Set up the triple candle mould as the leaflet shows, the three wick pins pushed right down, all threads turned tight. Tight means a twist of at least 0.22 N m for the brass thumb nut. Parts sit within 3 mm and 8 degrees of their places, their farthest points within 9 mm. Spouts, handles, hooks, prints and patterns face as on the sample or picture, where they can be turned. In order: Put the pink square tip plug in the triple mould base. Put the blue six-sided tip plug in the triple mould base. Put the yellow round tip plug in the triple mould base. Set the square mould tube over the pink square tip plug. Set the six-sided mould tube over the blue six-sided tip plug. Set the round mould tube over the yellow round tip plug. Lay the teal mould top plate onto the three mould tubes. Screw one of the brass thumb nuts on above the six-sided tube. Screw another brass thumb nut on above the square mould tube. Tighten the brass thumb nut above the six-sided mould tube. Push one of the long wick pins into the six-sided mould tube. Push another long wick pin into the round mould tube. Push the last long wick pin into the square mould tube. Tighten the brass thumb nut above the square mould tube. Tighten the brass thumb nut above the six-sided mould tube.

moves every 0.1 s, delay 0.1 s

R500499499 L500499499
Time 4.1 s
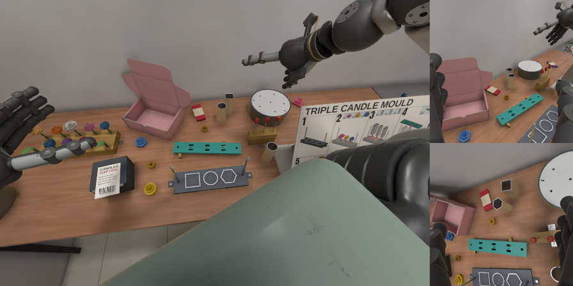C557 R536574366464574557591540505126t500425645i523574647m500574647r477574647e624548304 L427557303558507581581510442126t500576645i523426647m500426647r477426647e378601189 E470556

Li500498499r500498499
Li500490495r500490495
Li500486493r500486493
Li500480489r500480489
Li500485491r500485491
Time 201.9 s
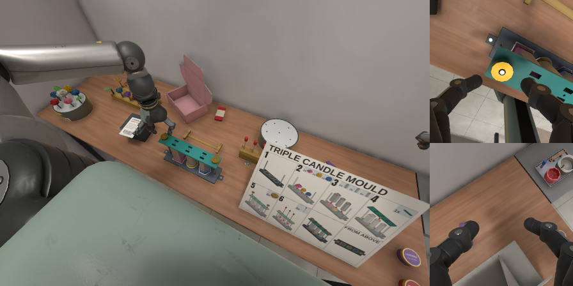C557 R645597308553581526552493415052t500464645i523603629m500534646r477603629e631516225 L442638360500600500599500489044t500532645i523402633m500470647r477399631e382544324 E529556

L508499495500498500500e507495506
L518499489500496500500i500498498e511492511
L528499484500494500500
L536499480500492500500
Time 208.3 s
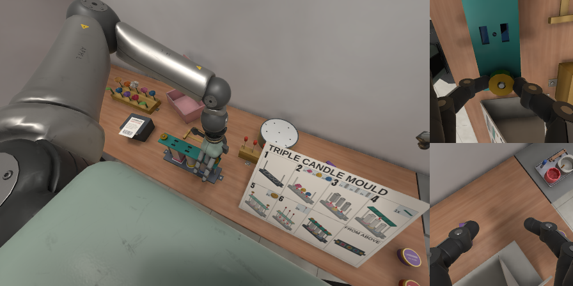C557 R645597308552581526552493415052t500464645i523603629m500534646r477603629e631516224 L496645332500600500564500577023t500521644i523414642m500481646r477411640e434538351 E529556

hold
hold
hold
L499498499500518500500
L499498499500536500500
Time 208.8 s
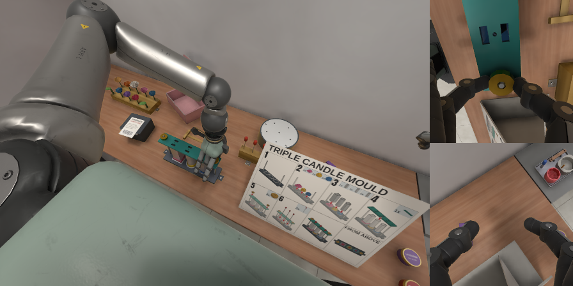C557 R645597308552581526552493415052t500464645i523603629m500534646r477603629e631516224 L496645331500600500566500575023t500521644i523416643m500481646r477413641e434538351 E529556

L499498499500543500500e504493500
L499498499500540499500
L499498499501526499500
hold
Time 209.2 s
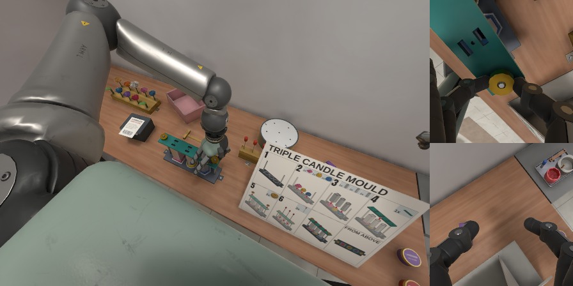C557 R645597308552581526552493415052t500464645i523603629m500534646r477603629e630516224 L496645332500600500596500528023t500521644i523416643m500481646r477413641e435536351 E529556

hold
L499498499500501500500
L499498499500505500500
L499498499500524500500
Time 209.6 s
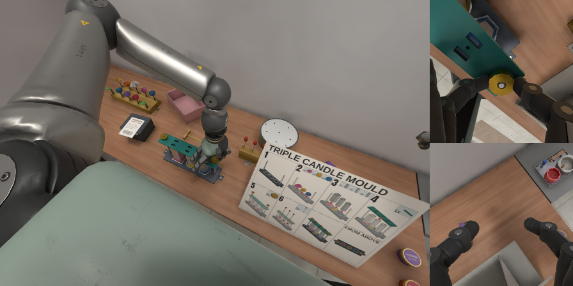C557 R645597308552581526552493415052t500464645i523603629m500534646r477603629e631516224 L496645331500600500597500523023t500521644i523416643m500481646r477413641e435536351 E529556

L499498499500541499500e504493499
L499498499500532499500
hold
hold
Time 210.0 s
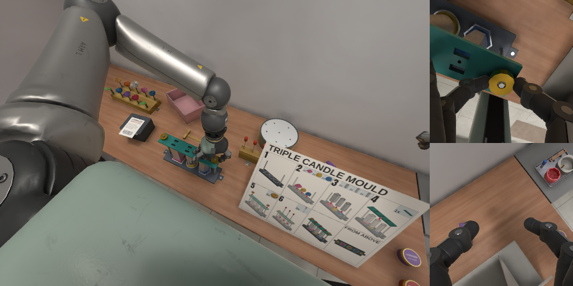C557 R645597308552581526552493415052t500464645i523603629m500534646r477603629e631516224 L496645332500600500599500485023t500521644i523416643m500481646r477413641e436534351 E529556

hold
L499498499501521500500
L499498499501537500500
L499498499500528500500
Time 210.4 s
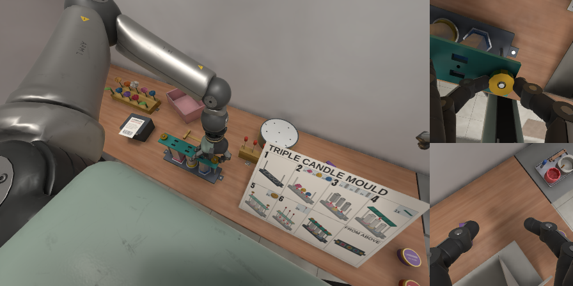C557 R645597308552581526552493415052t500464645i523603629m500534646r477603629e631516224 L496645332499600500592501460023t500522644i523416643m500480646r477413641e437534351 E529556

L499498499
hold
hold
Lt500477490i500496498m500534482
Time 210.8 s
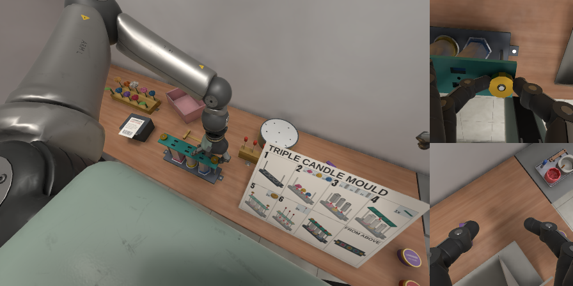C557 R645597308552581526552493415052t500464645i523603629m500534646r477603629e630516224 L496645332499600501588501452022t500521644i523416643m500481646r477413641e437533351 E529556

Lt500492498i500499499m500513496
Lt500501500i500501500m500500501
Li500501501m500499500
Lt500500499i500503502
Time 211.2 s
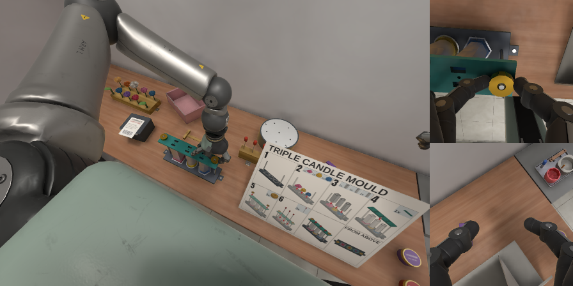C557 R645597308552581526552493415052t500464645i523603629m500534646r477603629e631516224 L496645332499600500587501452027t500524645i523416643m500479647r477413641e437533351 E529556

Lt500500499
Lt500502499i500497498m500498499r500497498
Lt500507500i500490494m500493499r500493495
Lt500510500i500487491m500490499r500489492
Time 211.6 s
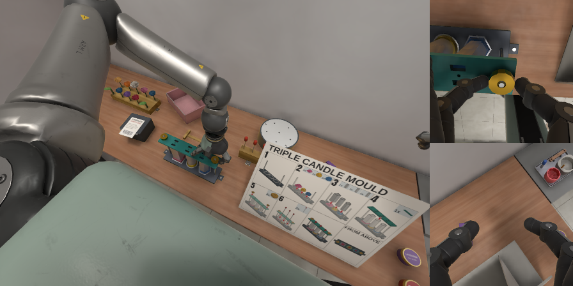C557 R645597308552581526552493415052t500464645i523603629m500534646r477603629e631516224 L496645332499600500587501451032t500526644i523414642m500476646r477410639e437533351 E529556

Lt500508500i500487491m500492500r500489492
Lt500503501i500491493m500497501
Li500492494r500495496
L499498500
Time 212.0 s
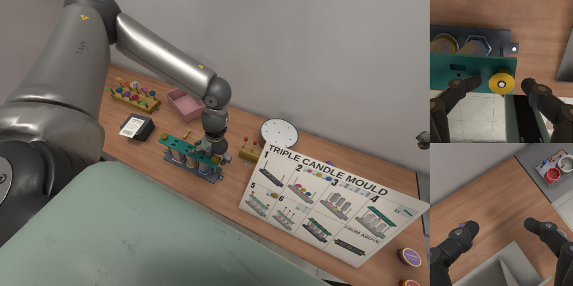C557 R645597308552581526552493415052t500464645i523603629m500534646r477603629e631516224 L496645332499600500587500452045t500533645i523401632m500469647r477401633e437533351 E529556

L499492499i500497497r500496497
L499485499i500498498
L500482499
L499483499i500496496
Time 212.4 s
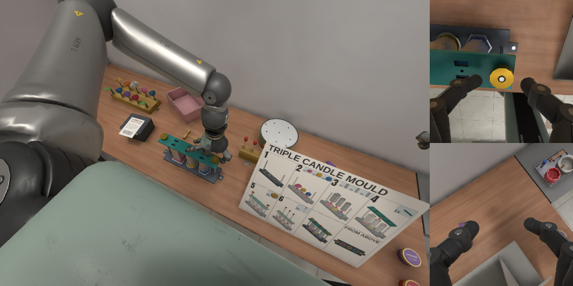C557 R645597308552581526552493415052t500464645i523603629m500534646r477603629e631516224 L496640332500600500588500452044t500532645i523400632m500470647r477399631e435531351 E529556

L499489499r500498498
hold
hold
hold
hold
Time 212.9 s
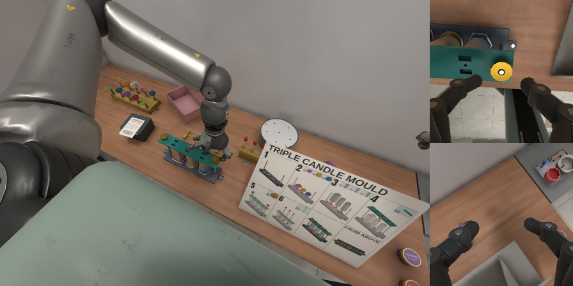C557 R645597308552581526552493415052t500464645i523603629m500534646r477603629e631516224 L496637332499600500588501452044t500532645i523400631m500470647r477399631e434529350 E529556

hold
L499500499
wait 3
L500500499500477500500t500496500i500498498m500504500r500498498
L499500499500454500500t500495500m500505500e498504501
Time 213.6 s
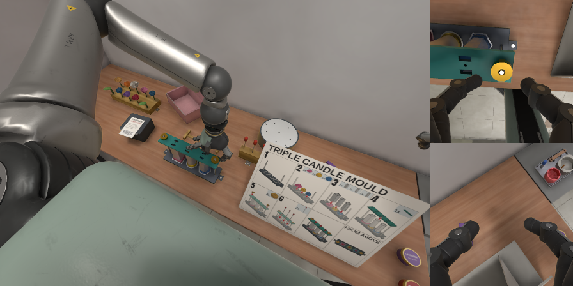C557 R645597308552581526552493415052t500464645i523603629m500534646r477603629e631516224 L496638332499600500593500463043t500531645i523400632m500470647r477399631e434530350 E529556

L499500500500445500500t500495500m500505500
L499499500500445500500t500498500i500497497m500502500r500498498
L499499499500444500500t500493498i500498498m500511497r500499499e500505500
L499500499500444500500t500498500i500497497m500502500r500498498
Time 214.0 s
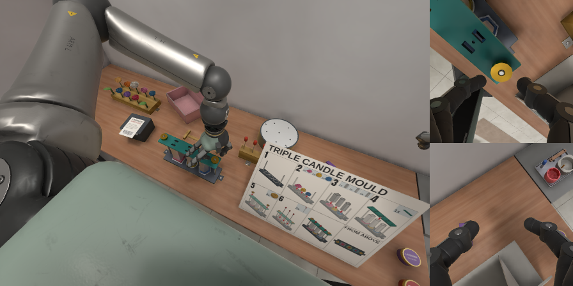C557 R645597308552581526552493415052t500464645i523603629m500534646r477603629e631516224 L496638332500600500590500543033t500527645i523401633m500476646r477400632e433532350 E529556

L500499499500445500500t500495499m500506499
L499499499500444500500t500500501i500497498m500497501r500496496e501505500
L499499500500444500500
L499500499500444500500i500496496
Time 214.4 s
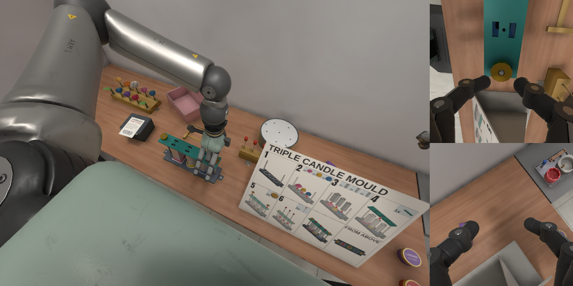C557 R645596308552581526552493415052t500464645i523603629m500534646r477603629e631516224 L496637332500600500530500595028t500524645i523400632m500478646r477400632e432534351 E529556

L499500499499444501500r500497498e500505501
L499499499499444500500
L499499500500444500500
L499500499500444501500e501506501
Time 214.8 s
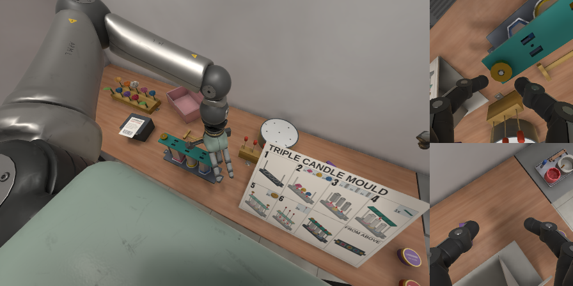C557 R645596308552581526552493415052t500464645i523603629m500534646r477603629e631516224 L496638332500600500449500586030t500525645i523398629m500477646r477398630e431536351 E529556

L499499499500445500500
L499499499500448500500e500503500
L499500499500467500500
hold
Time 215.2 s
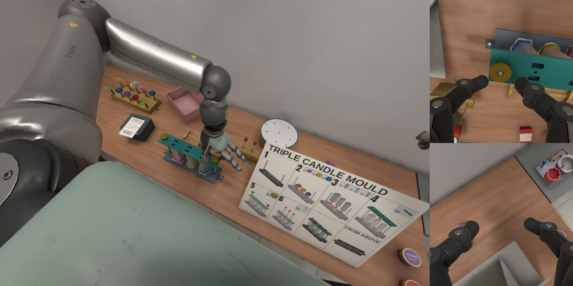C557 R645597308552581526552493415052t500464645i523603629m500534646r477603629e631516224 L496638332500600500406500534030t500525645i523397629m500477646r477398629e431538351 E529556

L499499499500498500500
hold
hold
L502500502498497498500
L504499504497493497500
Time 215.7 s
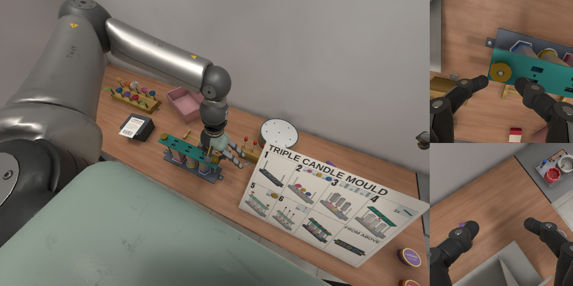C557 R645597308552581526552493415052t500464645i523603629m500534646r477603629e631516224 L496638332500600500405500532030t500525645i523397629m500477646r477398629e430538351 E529556

L504499505496491497500
L505499505496490496500
L506499506495488495500
L507499506494486495500
